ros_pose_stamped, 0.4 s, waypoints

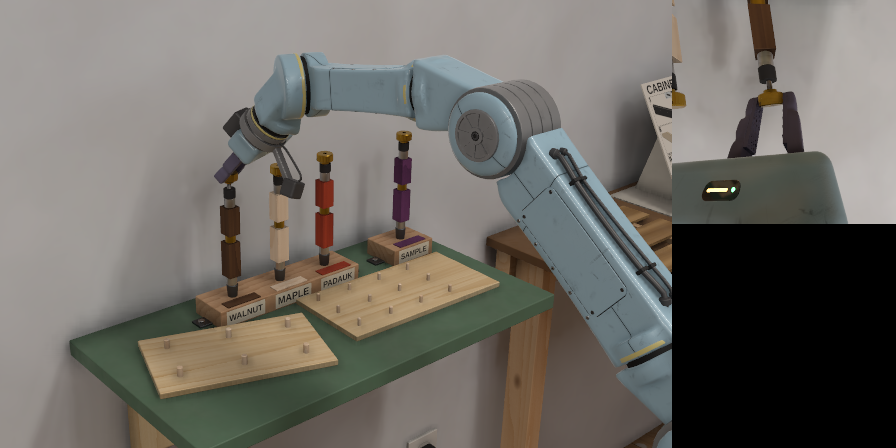R 810 86 1112, 61 25 -75, -38 93 0, 25. Base. Camera -317 831 1598, 70 -60 -39, -64 -77 1
pose: {position: {x: 0.8105, y: 0.0865, z: 1.1119}, orientation: {x: -0.180, y: 0.919, z: 0.067, w: 0.344}}
gripper: {position: 0.0248}
base: {forward: 0.0000, left: 0.0000, turn_left: 0.000}

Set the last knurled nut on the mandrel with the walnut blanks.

pose: {position: {x: 0.8115, y: 0.0878, z: 1.1049}, orientation: {x: -0.122, y: 0.929, z: 0.041, w: 0.347}}
gripper: {position: 0.0159}
base: {forward: 0.0000, left: -0.0001, turn_left: 0.000}
